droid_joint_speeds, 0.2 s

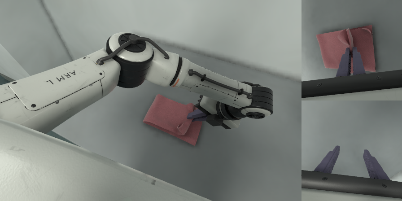R joints 103 87 -101 122 -99 85 -84, 393 -420 343, 19 -9 -98, 86 49 12, 69. L joints 80 -14 -107 65 71 -96 75, 460 -28 215, 21 41 -89, -9 -90 -44, 7. Torso joints 409. Base. Head 20 54. Camera 138 25 722, 55 20 -81, 35 -94 0

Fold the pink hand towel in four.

[0.00, 0.00, 0.00, 0.00, 0.00, 0.00, 0.00, 0.46, -0.12, -0.12, -0.06, -0.21, -0.07, 0.07, -0.03, 0.95, 0.000, 0.000, 0.000, 0.00, 0.00, 0.00]
